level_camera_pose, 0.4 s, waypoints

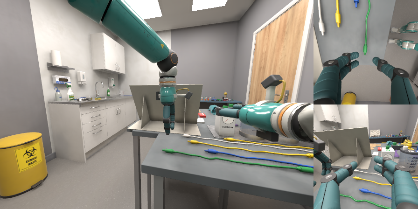R 225 66 327, -1 9 100, 100 2 1, 39, tips 0 -28 145, 12 27 147, -12 27 147. L 43 139 375, 4 100 -2, -22 -1 -97, 31, tips 0 25 146, 12 -24 147, -12 -24 147. Base. Camera 240, 0 14 99, 100 0 0
R556516332499509600600502501039t500500500i500500500m500500500 L511535344504600498478499403031t500500500i500500500m500500500 B500500500

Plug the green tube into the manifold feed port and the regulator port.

R571533328506518598600500494039i500501500 L512542343500600500476500403032m500499500
